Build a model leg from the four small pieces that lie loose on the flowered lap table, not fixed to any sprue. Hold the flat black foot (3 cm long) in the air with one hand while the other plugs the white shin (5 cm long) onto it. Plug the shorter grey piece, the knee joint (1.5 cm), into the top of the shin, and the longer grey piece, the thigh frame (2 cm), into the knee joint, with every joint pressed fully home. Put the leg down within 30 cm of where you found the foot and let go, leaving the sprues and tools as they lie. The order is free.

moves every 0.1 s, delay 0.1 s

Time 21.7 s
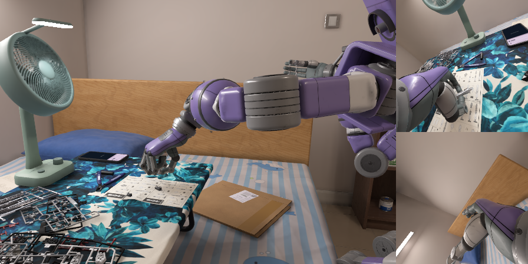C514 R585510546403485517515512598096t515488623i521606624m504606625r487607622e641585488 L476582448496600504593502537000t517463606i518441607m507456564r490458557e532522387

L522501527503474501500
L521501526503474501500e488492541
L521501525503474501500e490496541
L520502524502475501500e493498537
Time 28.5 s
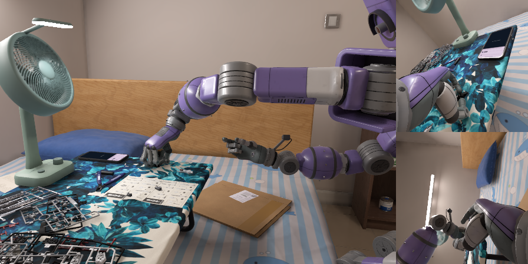C514 R529572503430454446433517572026t515518624i516575625m506544574r490541566e652586503 L468591485497600498576503565007t517469605i518439606m507457568r490460560e525520439

Li500502500
Lt501498500r500499499
Li500502500
hold
Lt500499500i500502500
L500501500t500499501
L500500500
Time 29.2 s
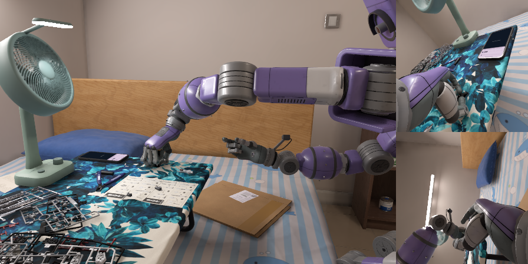C514 R529572503430454446433517572026t515518624i516575625m506544574r490541566e652586503 L468591485497600498576503565003t518466604i519441606m507456566r490458558e525520439

L501497500t500499500i500502500
L501495500t500498500
L500492500
L500489500i500502500
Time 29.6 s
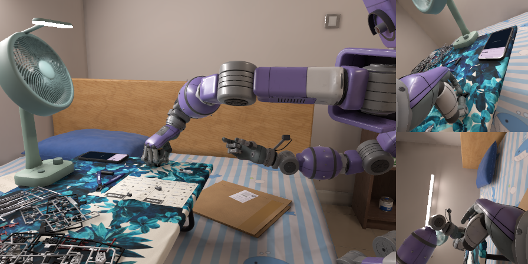C514 R529572503430454446433517572026t515518624i516575625m506544574r490541566e652586503 L468590485497600498576503565001t518465605i519443607m507456566r490458558e525520439

L500488500
L500487500t500498499
L499489500t500497499i500503499
L500495499
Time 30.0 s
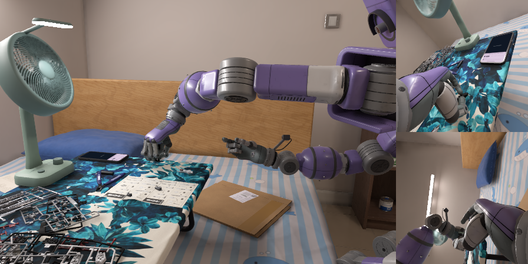C514 R529572503430454446433517572026t515518624i516575625m506544574r490541566e652586503 L468585485497600498576503564001t518465606i518443607m507456566r490458558e524517438

hold
L500500500
hold
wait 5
L506496501
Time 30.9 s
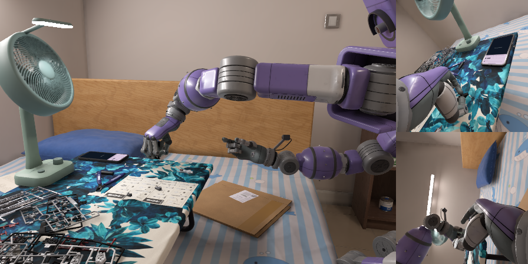C514 R529572503430454446433517572026t515518624i516575625m506544574r490541566e652586503 L468583485497600498576503565001t518465606i518443608m507456566r490458558e524517438

L512491502501500499500
L517489502504499495500
L520490501507498490500
L523491501509497486500
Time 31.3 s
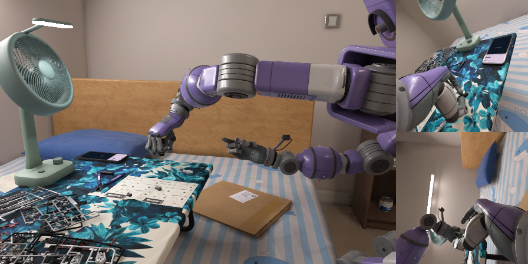C514 R529572503430453446433517572026t515518624i516575625m506544574r490541566e652586503 L472581485499600499576502565001t518465606i518443608m507456566r490458558e524515435

L526491502511497483500
L528491502514497481500
R500500499 L529490502515496480500
R497499497 L531490502515496479500
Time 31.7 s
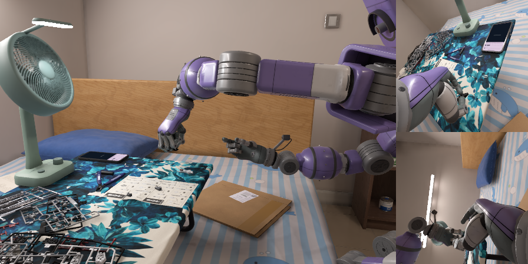C514 R529572503430453446433517572026t515518624i516575625m506544574r490541566e652586504 L484576487522596517570472566001t518465606i518443608m507456566r490458558e523513427

R493498494 L531491502514496479500
R490497492 L532492502515496479500
R489498492499500499500 L530492502515496480500
R489497492e490495499 L528492502513497481500
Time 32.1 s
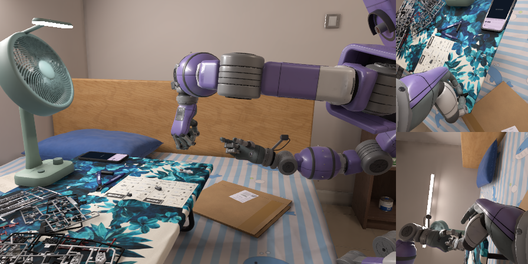C514 R527572501430454446433517572026t515518624i516575625m506544574r490541566e649585502 L499572489547579539553440560001t518465606i518443608m507456566r490458558e524514417

R490498492 L526494502512497483500
R490498491 L522495501510497485500
R490497491 L518496501508498488500
R490497492499500499500 L513497501506499491500
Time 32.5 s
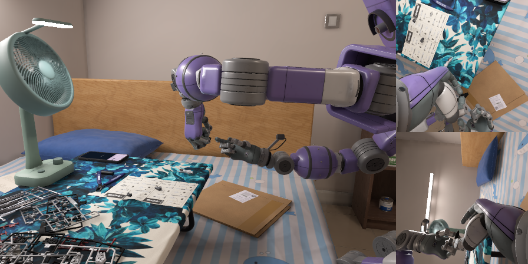C514 R522571498430454446433518572026t515518624i516575625m506544574r490541566e645584500 L510568490561558554533419549001t518465606i518443608m507456566r490458558e524516410

R492498494 L509498501504499494500
R495499497 L505499500502499496500
hold
R500500500
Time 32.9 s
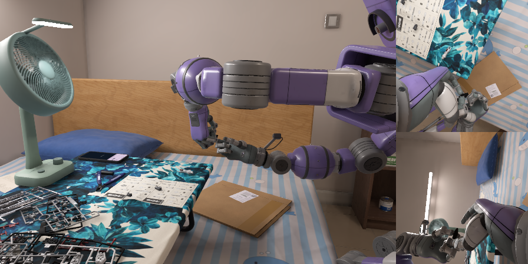C514 R519570495429454446433519572026t515518624i516575625m506544574r490541566e642583498 L515566491566548558524414544001t518465606i518443608m507456566r490458558e525517407

hold
R500500499t500503500i500498500e499498505
R496497497500499501500t500505500i500497500
R492495495t501513498i501488498m500500498r500500498
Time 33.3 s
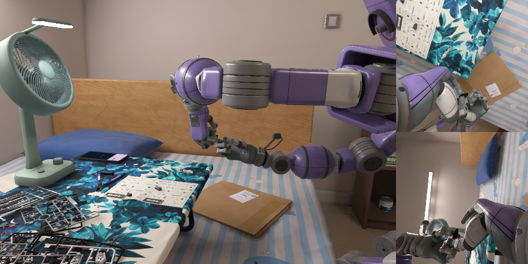C514 R519569495429454446433519572026t515519624i516575625m506544574r490541566e642582499 L515566491566547559523413544001t518465606i518443608m507456566r490458558e525517407

R491494493t500502500i500499500m500499500r500499500
R494495495500499500500t500497500m500500501
R497498498t499494501i499505501r500500501
hold
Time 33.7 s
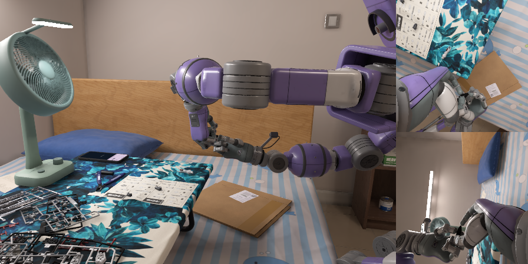C514 R516567492431453445432519571018t515524624i516571625m506543574r490540566e638580499 L515566491566547559523413544001t518465606i518443608m507456566r490458558e525517407

R499499499
hold
R500500500
hold
